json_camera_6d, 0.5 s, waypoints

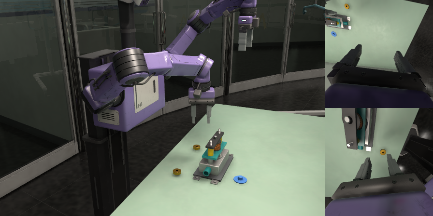R 150 44 1204, 3 94 35, -100 0 10, 46. L 348 -261 1305, 3 94 34, 47 -32 82, 94. Base. Camera 609, -3 -94 -35
{"right": {"position": [0.150, 0.044, 1.204], "rotation": [-0.090, 0.348, -0.933, -0.995, -0.001, 0.096], "gripper": 0.046}, "left": {"position": [0.348, -0.261, 1.305], "rotation": [-0.882, -0.141, 0.450, 0.471, -0.315, 0.824], "gripper": 0.094}, "base": [0.000, 0.000, 0.000]}

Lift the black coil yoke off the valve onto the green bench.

{"right": {"position": [0.188, 0.093, 1.111], "rotation": [-0.421, 0.323, -0.848, -0.907, -0.120, 0.404], "gripper": 0.046}, "left": {"position": [0.348, -0.260, 1.305], "rotation": [-0.881, -0.142, 0.451, 0.472, -0.316, 0.823], "gripper": 0.094}, "base": [0.000, 0.000, 0.000]}
